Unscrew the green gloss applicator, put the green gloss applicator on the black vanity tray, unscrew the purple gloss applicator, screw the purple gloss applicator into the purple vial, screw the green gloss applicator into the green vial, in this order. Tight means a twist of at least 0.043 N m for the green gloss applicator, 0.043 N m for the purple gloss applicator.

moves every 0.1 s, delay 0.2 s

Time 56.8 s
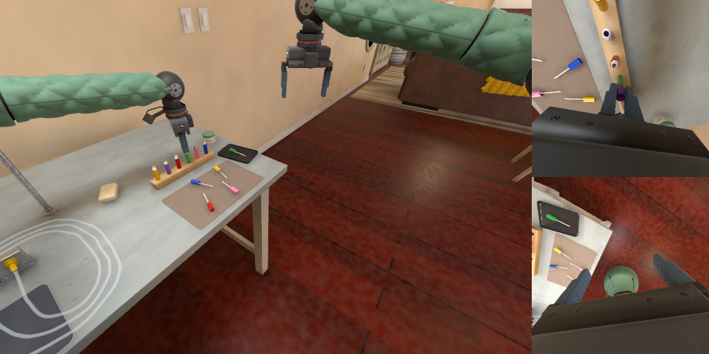C538 R524553417500600500600500508110e626518344 L423602418500600500454500589014e343531319

L500489499
L501481499
L501474499
L500468499e507490504
L499466497e507487503
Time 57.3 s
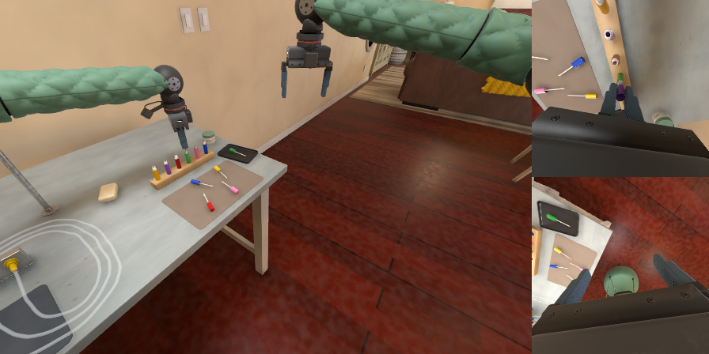C538 R524553417500600500600500508110e626518344 L423596418500600500454500589014e343529319

L495471491500501501500
L488479483500503501500
L481488474500504500500
L477498469499505500500
L478500471499505500500
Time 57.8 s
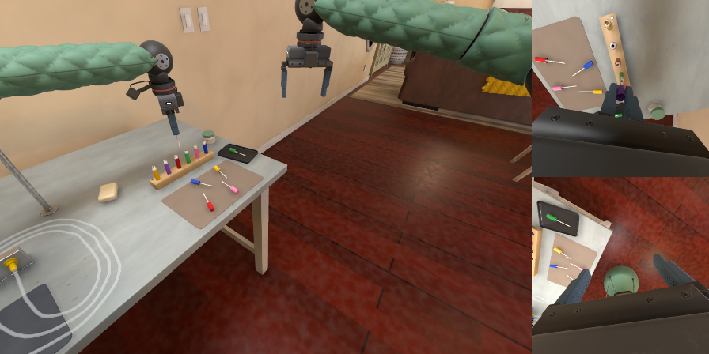C538 R524553417500600500600500508110e626517344 L419582413500600500456499590014e341522314

R500499499 L484500477500504500500e487504486
L492504486500503500500
L497506494
L500505498
hold
